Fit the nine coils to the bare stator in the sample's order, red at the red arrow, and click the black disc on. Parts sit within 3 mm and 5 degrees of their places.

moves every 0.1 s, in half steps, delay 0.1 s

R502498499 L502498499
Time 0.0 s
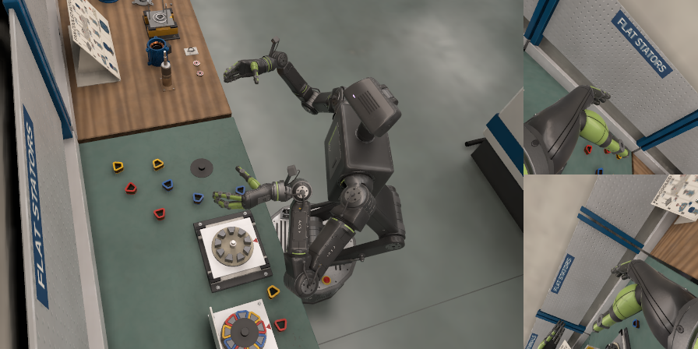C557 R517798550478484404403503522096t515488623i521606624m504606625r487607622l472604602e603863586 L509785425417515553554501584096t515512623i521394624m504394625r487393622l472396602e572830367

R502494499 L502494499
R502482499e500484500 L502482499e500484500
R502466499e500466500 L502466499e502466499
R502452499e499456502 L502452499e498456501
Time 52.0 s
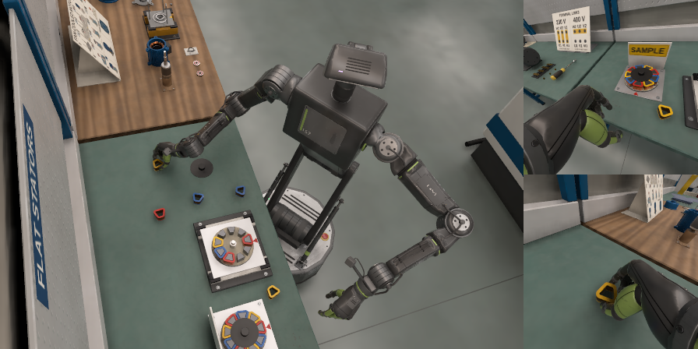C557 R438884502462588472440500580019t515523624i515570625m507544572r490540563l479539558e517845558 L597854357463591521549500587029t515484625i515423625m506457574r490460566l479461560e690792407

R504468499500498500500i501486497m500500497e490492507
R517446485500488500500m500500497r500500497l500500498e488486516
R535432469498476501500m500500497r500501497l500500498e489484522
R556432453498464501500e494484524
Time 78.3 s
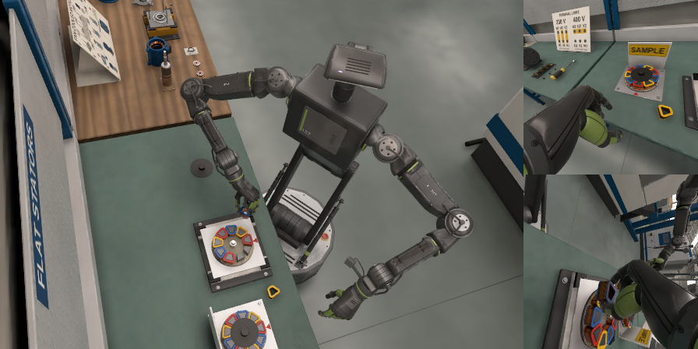C557 R529860438488586451597500477019t515523624i515571626m506543564r490541557l478541552e475806533 L597854357463591521549500587029t515484625i515423625m506457574r490460566l479461560e690792407

R514504386500518500500
R513514403498514501500r500502499
R510520425498512501500
R505520457498508501500
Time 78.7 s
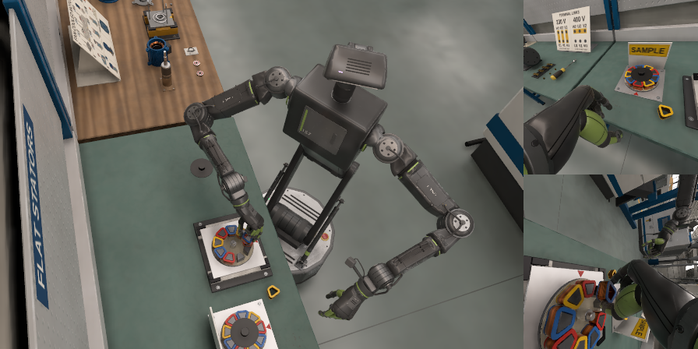C557 R531862414483587453594500466019t515523624i515571626m506544563r490543556l478542551e480814511 L597854357463591521549500587029t515484625i515423625m506457574r490460566l479461560e690792407

R501518483
R499512498
hold
hold
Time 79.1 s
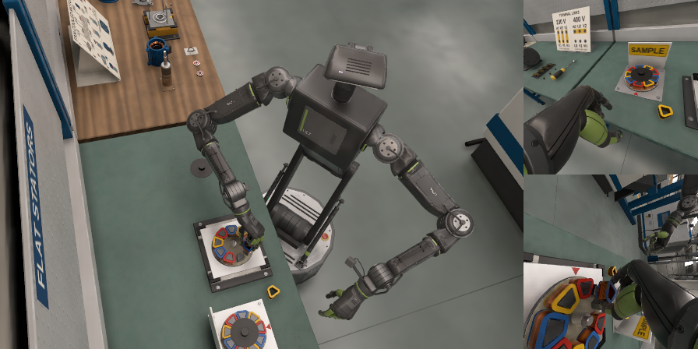C557 R532865410481586453593500463019t515523624i515571626m506544563r490543556l478542551e483817505 L597854357463591521549500587029t515484625i515423625m506457574r490460566l479461560e690792407

hold
R499502502499500498500
R499506502
R499508502499500498500
R501508502
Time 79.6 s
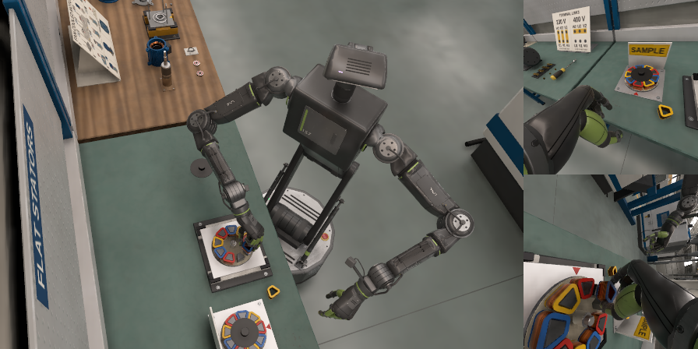C557 R532866410482586453593500463019t515523624i515571626m506544563r490543556l478542551e483817506 L597854357463591521549500587029t515484625i515423625m506457574r490460566l479461560e690792407

R501508502
R501508502
R499510504
R499510504
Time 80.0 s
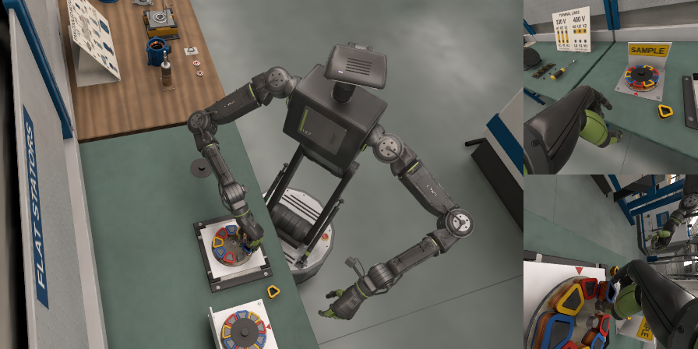C557 R532868409482586453593499464019t515523624i515571626m506544563r490543556l478542551e484818506 L597854357463591521549500587029t515484625i515423625m506457574r490460566l479461560e690792407

R499508502
R501508502
R501510504
R501510504
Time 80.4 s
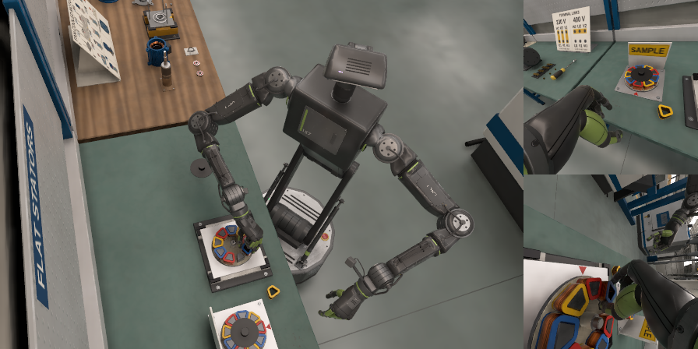C557 R532871409482586453593499464019t515523624i515571626m506544563r490543556l478542551e484819506 L597854357463591521549500587029t515484625i515423625m506457574r490460566l479461560e690792407

R501508502
R499508502
R499508502
R501508502
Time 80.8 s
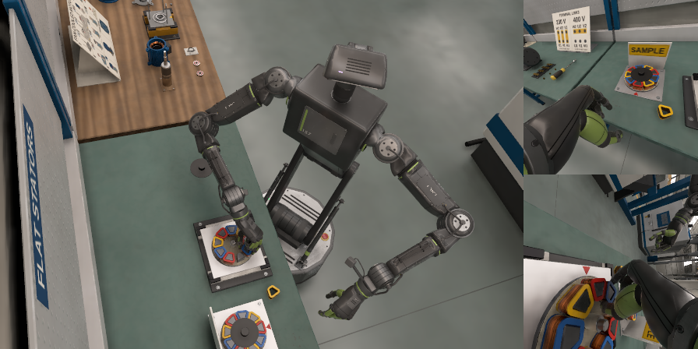C557 R532873410482586453593499464019t515523624i515571626m506544563r490543556l478542551e485820506 L597854357463591521549500587029t515484625i515423625m506457574r490460566l479461560e690792407

hold
hold
R501498502
hold
hold
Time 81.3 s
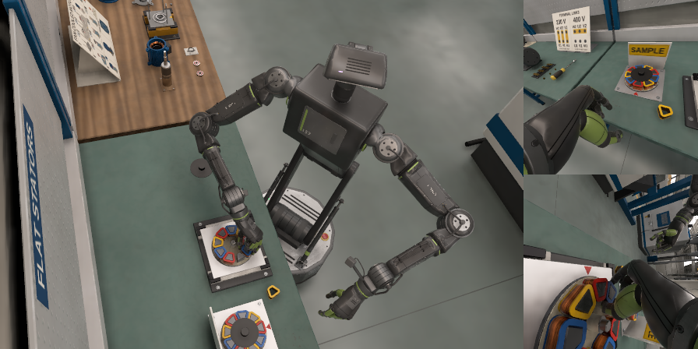C557 R532874409482586453593499463019t515523624i515571626m506544563r490543556l478542551e485820506 L597854357463591521549500587029t515484625i515423625m506457574r490460566l479461560e690792407

hold
R499498502
hold
Rt501507499i501493499
Rt500499500i500499500
R499496502t500498500i500502500
R499494502t500496500i500504500
R501486502t500494500i500506500m500499503r500499502l500499501
R501476502m500500506r500496504l501497503
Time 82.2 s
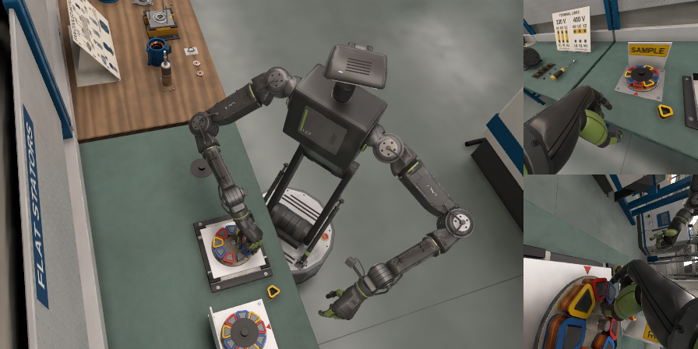C557 R532873409482586453593499464024t515520624i515574626m506544563r490543556l478542551e485820506 L597854357463591521549500587029t515484625i515423625m506457574r490460566l479461560e690792407

R507464494500504500500t500497500m500498507r500499505l501498505
R517452481500510500500m500500506r500499503
R534454459498520501500m500500505r500501505l500500502
R552470434497530503500m500501504l500500503
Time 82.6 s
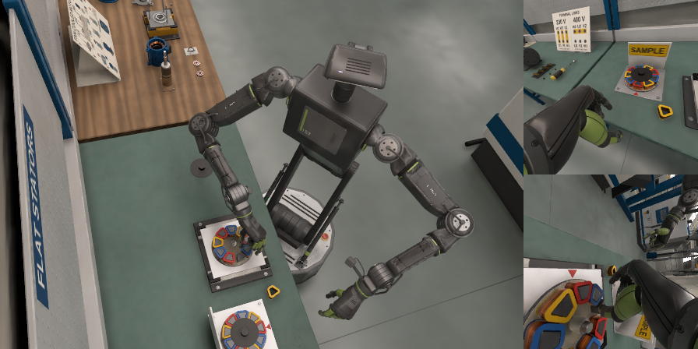C557 R534865406480586454591499458029t515516624i515578626m506543571r490541561l479539555e485819503 L597854357463591521549500587029t515484625i515423625m506457574r490460566l479461560e690792407

R565490420497536503500
R566504417497538503500r500500502l500500503
R565518422497536503500
R563530427497534503500r500499501
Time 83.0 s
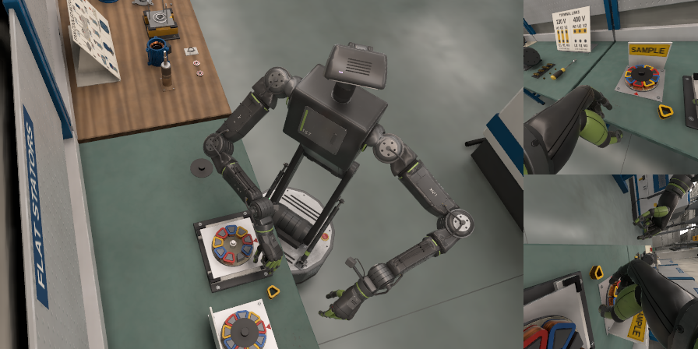C557 R547864388467585459577500436030t515516624i515578626m506544574r490541565l478539558e500825487 L597854357463591521549500587029t515484625i515423625m506457574r490460566l479461560e690792407

R552540440497530503500r500499501l501500501
R540546456497522503500e573506457
R524542475497514503500e541492468
R509530489e520490482
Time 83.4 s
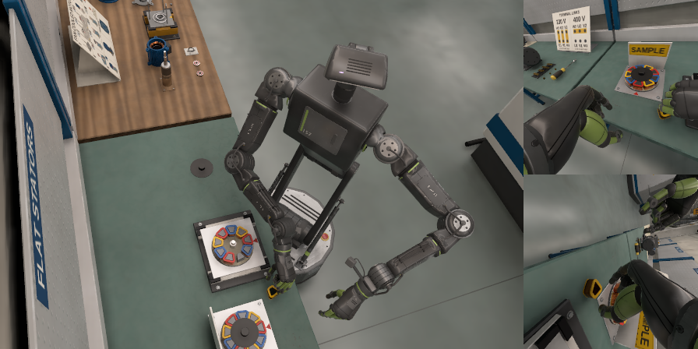C557 R557873376458584466563500422030t515516624i515578626m506544574r490540566l479539559e519829475 L597854357463591521549500587029t515484625i515423625m506457574r490460566l479461560e690792407

R502516499e509496493
R499506502e503498497
hold
hold
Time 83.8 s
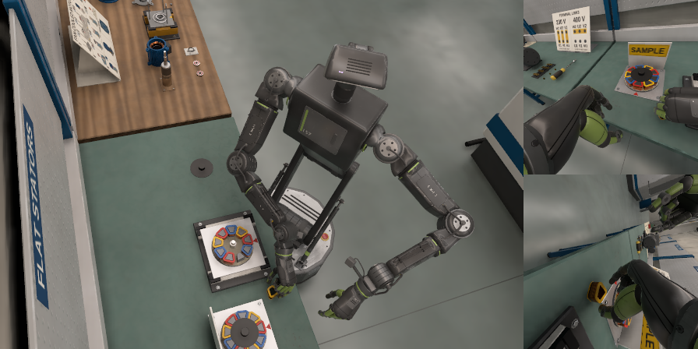C557 R558877375457584466562500421030t515516624i515578626m506544574r490540566l479539560e521828473 L597854357463591521549500587029t515484625i515423625m506457574r490460566l479461560e690792407

hold
R498506501500502500500
R496514499e504494493
R496522501e499488490
R496524501e499488488
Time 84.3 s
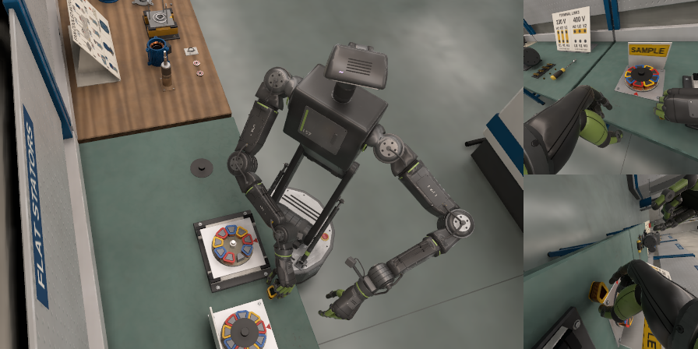C557 R558879375457584467561500421030t515516624i515578626m506544574r490540566l479539560e522828472 L597854357463591521549500587029t515484625i515423625m506457574r490460566l479461560e690792407

R499518502e501490489
R501508502t500506500i500493500e502492491
R501504504500500500500t500512500i500487500e505494495
R499504504t500512500
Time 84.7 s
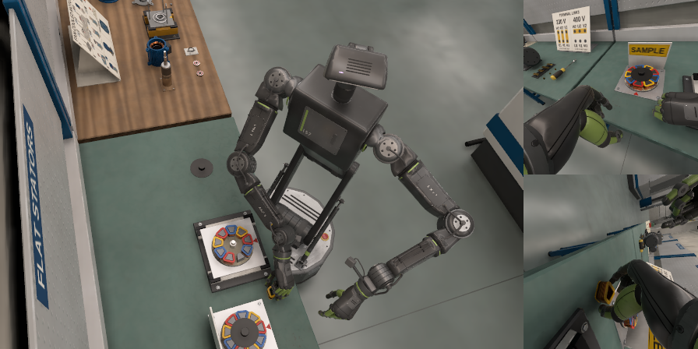C557 R557883374456584466561500421029t515517624i515577626m506544574r490540566l479539560e521826471 L597854357463591521549500587029t515484625i515423625m506457574r490460566l479461560e690792407

Rt500503499i500496499
Rt501507498i501492497m500500498r500500498l500500498
Rt502513497i502486496m500500497r500500497
Rt502514497l501500497
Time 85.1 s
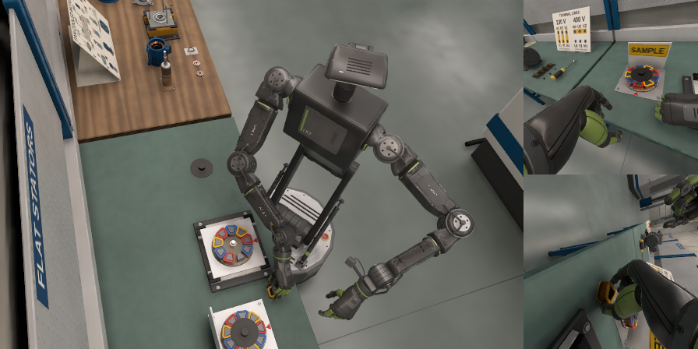C557 R557884375456583467561500421021t514521624i515571626m506544574r490540566l479539559e521825471 L597854357463591521549500587029t515484625i515423625m506457574r490460566l479461560e690792407

R501496502t502515497i502485497m500500497r500500497l501500497
R499486502m500500497r500500497
R499472504m500500497l500500498
R492446508498502501500m500500497r500500497l500500498
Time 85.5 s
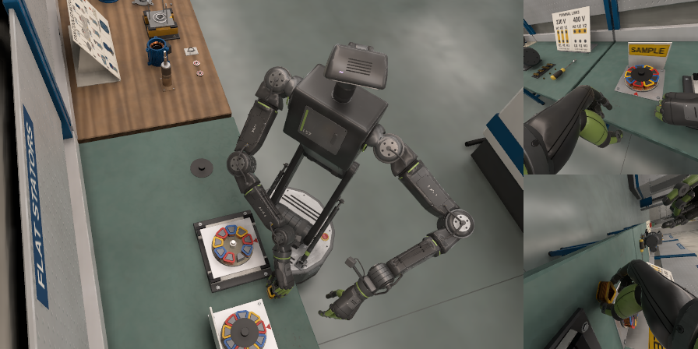C557 R557882375456584467561500421020t515522624i515570626m506544569r490540561l479539555e521825471 L597854357463591521549500587029t515484625i515423625m506457574r490460566l479461560e690792407

R483424515
R465416531500506500500m500500497r500501497l500501498
R446422546502508499500e434472523
R432440560500510500500m500500497l500501498e427478537
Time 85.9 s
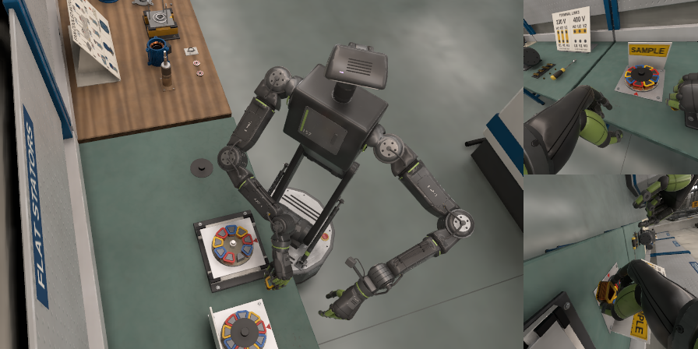C557 R552867379455583468558500419020t515522624i515570626m507544566r490540558l479540553e513821472 L597854357463591521549500587029t515484625i515423625m506457574r490460566l479461560e690792407

R424458569501512502500r499501498
R420480572502514501500
R422496569502514499500t501515497m500501499l500501499
R433512558500510500500
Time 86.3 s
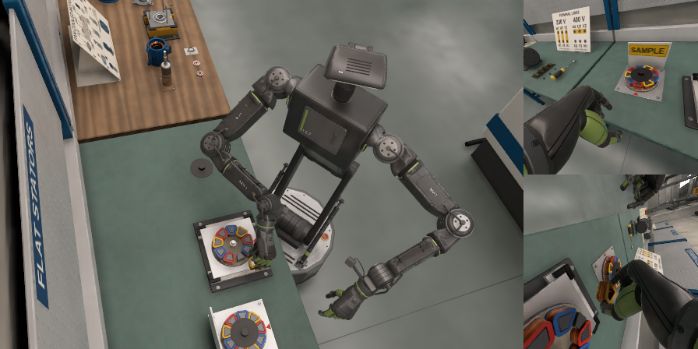C557 R535860394452583472551500414020t515522624i515569626m507544564r490541556l479541552e497818484 L597854357463591521549500587029t515484625i515423625m506457574r490460566l479461560e690792407

R450522545501508502500m500501499r500502499
R470522527
R487518514
R495510505
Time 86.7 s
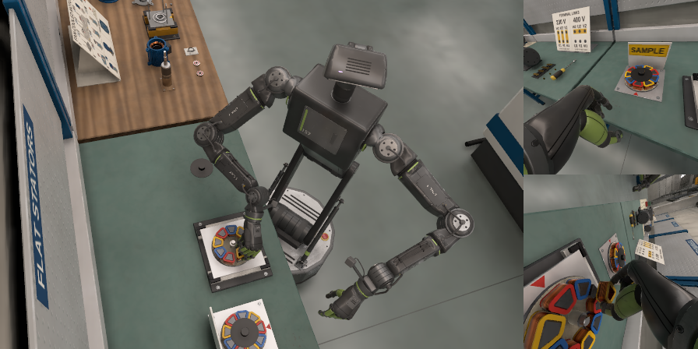C557 R526864402451583474547500412020t515522624i515570626m507545563r490543556l478542551e490820495 L597854357463591521549500587029t515484625i515423625m506457574r490460566l479461560e690792407

hold
hold
hold
R501500504499500498500
R501504502499500496500
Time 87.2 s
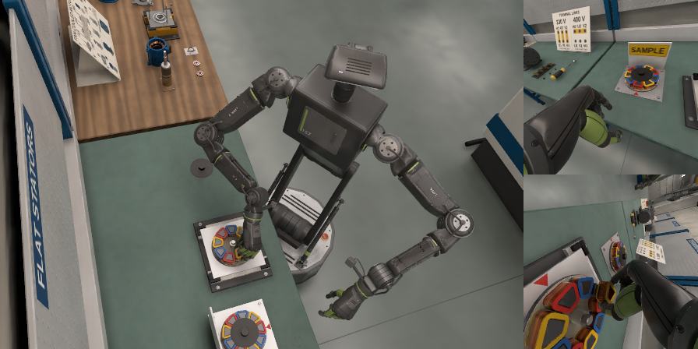C557 R526865402451583475547501412020t515522624i515570626m507545563r490543556l478542551e490821495 L597854357463591521549500587029t515484625i515423625m506457574r490460566l479461560e690792407

R501508502499498496500
R501508502
R499508502
R499508502
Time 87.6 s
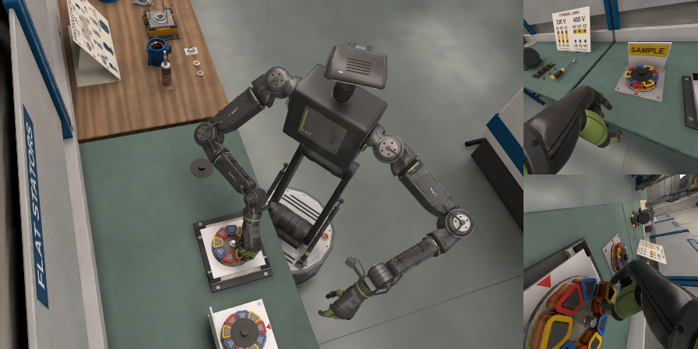C557 R526867402453584474548499412020t515522624i515570626m507545563r490543556l478542551e491822496 L597854357463591521549500587029t515484625i515423625m506457574r490460566l479461560e690792407

R501510502
R501510502
R501508504
R501508504e501498496
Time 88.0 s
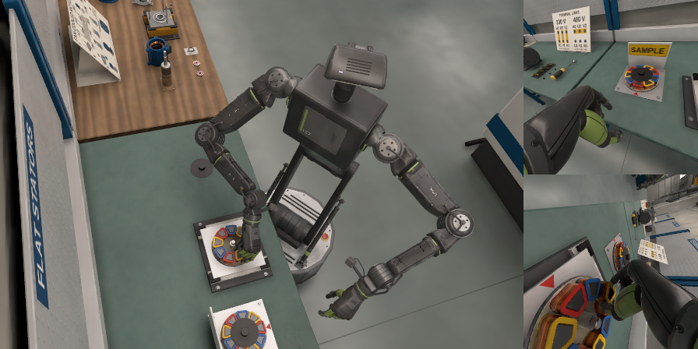C557 R526870402452584474548500412020t515522624i515570626m507545563r490543556l478542551e491823496 L597854357463591521549500587029t515484625i515423625m506457574r490460566l479461560e690792407

R501508502
R499508502
R499510502
R499510502
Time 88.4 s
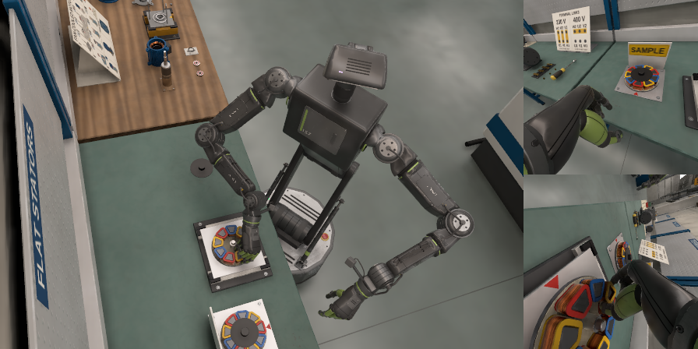C557 R526872402453584474548499412020t515522624i515570626m507545563r490543556l478542551e491823496 L597854357463591521549500587029t515484625i515423625m506457574r490460566l479461560e690792407

R501508502
R501506504
hold
hold
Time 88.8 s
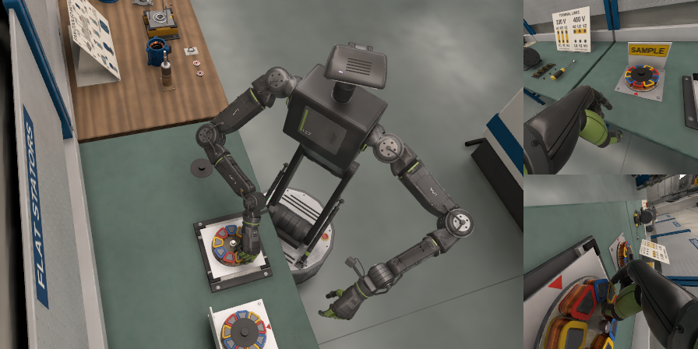C557 R526874402453584474548499412020t514522624i515570626m507545563r490543556l478542551e492824497 L597854357463591521549500587029t515484625i515423625m506457574r490460566l479461560e690792407

Rt502513497i502487497
R499500502t501506499i501494499
R499496502t500499500i500501500
R499492502t500499500
R499482502t500497500i500503500
R497468505t500496500i500504500
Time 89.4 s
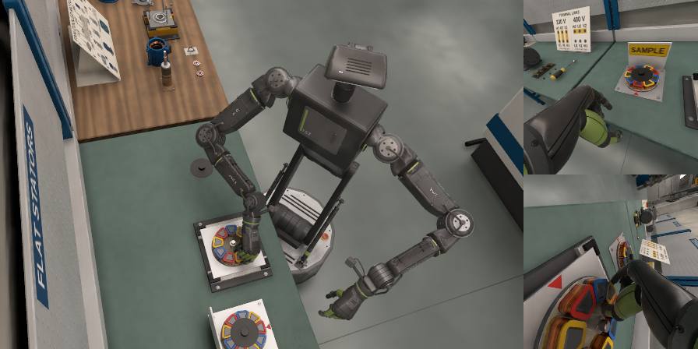C557 R526874402453584474548500412023t514520624i515571626m507545563r490543556l478542551e492824497 L597854357463591521549500587029t515484625i515423625m506457574r490460566l479461560e690792407

R490452525500502500500
R479442551500504500500t500499500i500503500m500499503r500498502l500499501
R465452582500506500500m500499506r500499504l500499503
R455468606502508499500t501501500r500498507l501497504
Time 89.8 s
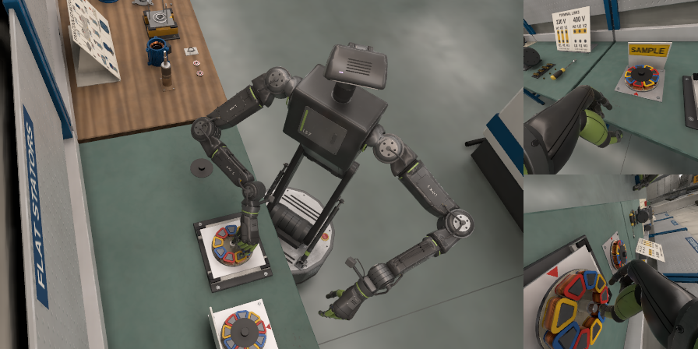C557 R523863410452584474546499411028t514517624i515576626m507544564r490542557l478541551e487820501 L597854357463591521549500587029t515484625i515423625m506457574r490460566l479461560e690792407

R452480617501508498500m500500506r500499506l501499506e456470604
R450488620501508498500i500499500m500500506r500499503l500500504
R450494618502508499500r500500502l500500503
R452500617502510499500r500500502l500500502
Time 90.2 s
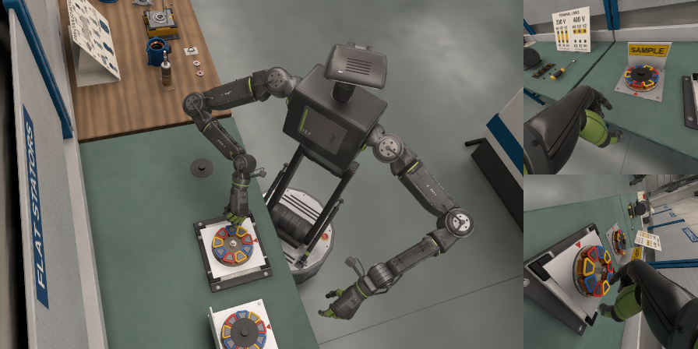C557 R512859435452585478541499409027t515518624i515576626m507544572r490541563l478540557e478814523 L597854357463591521549500587029t515484625i515423625m506457574r490460566l479461560e690792407

R452504619502510499500m500500501
R450506620502508499500r500500502
R450510618501508498500l501500501
R452514617501508498500
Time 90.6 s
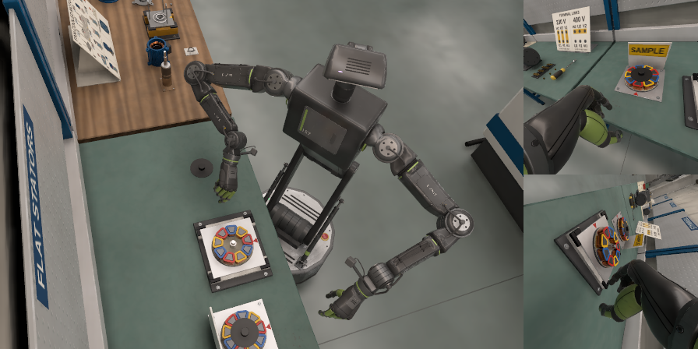C557 R501861461451585481535500406026t515518624i515575626m507544574r490541565l478539559e476802551 L597854357463591521549500587029t515484625i515423625m506457574r490460566l479461560e690792407

R454518617502508499500
R453524615502508499500
R456532610500508500500
R458538603500508500500
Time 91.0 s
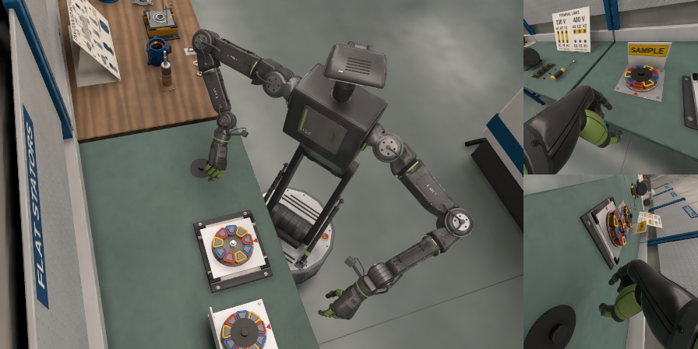C557 R491865486451586485529500404026t515518624i515575626m507544574r490541566l479539560e482781572 L597854357463591521549500587029t515484625i515423625m506457574r490460566l479461560e690792407

R467542584501506498500
R475544561
R486536533500502500500
R496526514
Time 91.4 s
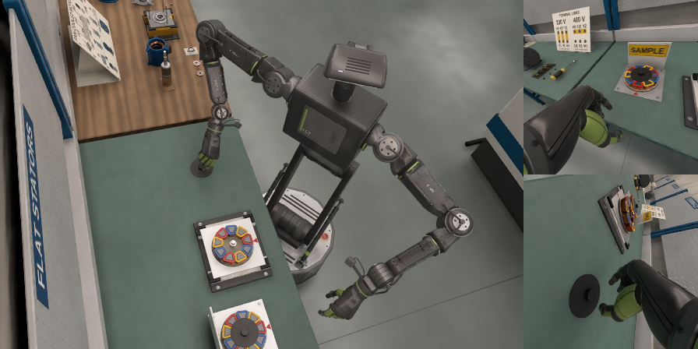C557 R484875503451586487525500403026t515518624i515575626m507544574r490541566l479539560e485772576 L597854357463591521549500587029t515484625i515423625m506457574r490460566l479461560e690792407

R499512504
hold
hold
hold
hold
